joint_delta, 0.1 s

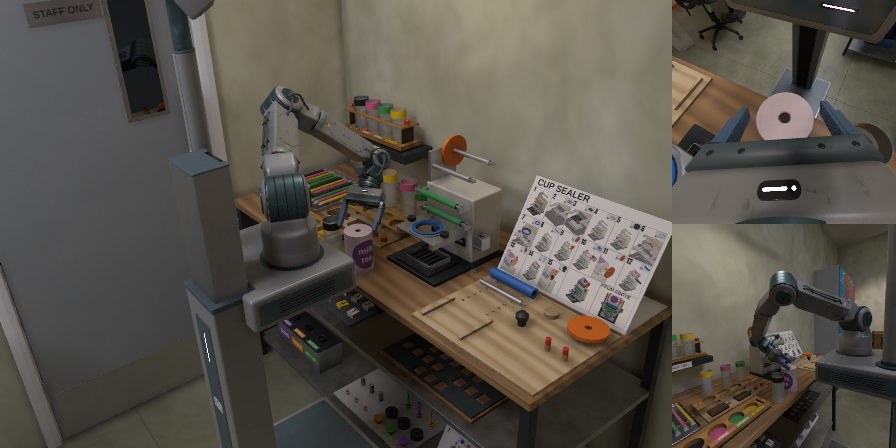R joints -64 68 -53 104 33 85 139, 363 129 905, -66 -39 -64, -50 86 0, 102. Torso joints 590. Base. Camera -618 -1255 1785, 49 75 -46, 82 -57 -7

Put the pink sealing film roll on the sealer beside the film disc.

R510524518491518482502500 B500500500
